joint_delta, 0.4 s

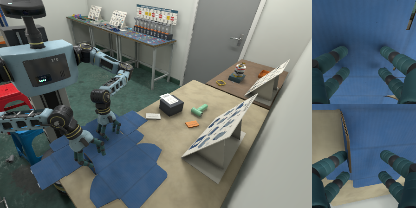R joints 80 29 -81 81 71 -69 -39, 613 -75 876, 36 22 -90, -7 98 21, 46, tips 18 -31 131, 19 31 131, -19 31 131, -19 -31 131. L joints 72 29 -81 98 64 -88 -24, 503 77 822, 20 0 -98, 2 100 0, 46, tips 19 31 131, 19 -31 131, -19 -31 131, -19 31 131. Torso joints 619. Base. Camera 1045 -247 1460, -50 64 -58, 75 65 7

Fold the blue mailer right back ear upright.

R521359449401431438577498t500502500i500501500m500501500r500500500 L496501497501495505503501t500500500i500501500m500500500r500500500 B500500500
